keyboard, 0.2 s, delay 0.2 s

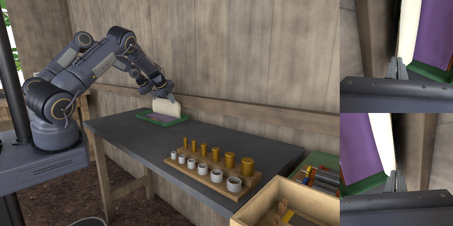R 5 238 1163, 44 82 37, 62 -58 53, 2. L -116 238 1304, 44 82 37, -62 58 -53, 2. Base. Camera 359, -2 26 97, 100 6 0

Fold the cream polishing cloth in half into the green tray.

R> a6 f7 s5 x2 L> a6 f7 s4 x2
